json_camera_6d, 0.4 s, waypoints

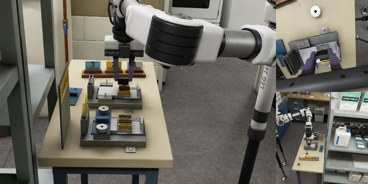R -44 -46 1082, -4 89 46, 100 2 6, 31. Base. Camera 511, 5 -90 -44
{"arm": {"position": [-0.044, -0.046, 1.082], "rotation": [-0.042, -0.464, 0.885, 0.998, 0.018, 0.057], "gripper": 0.031}, "base": [0.000, 0.000, 0.000]}

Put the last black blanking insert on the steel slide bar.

{"arm": {"position": [-0.045, -0.038, 1.085], "rotation": [-0.043, -0.464, 0.885, 0.998, 0.018, 0.058], "gripper": 0.020}, "base": [0.000, 0.000, 0.000]}
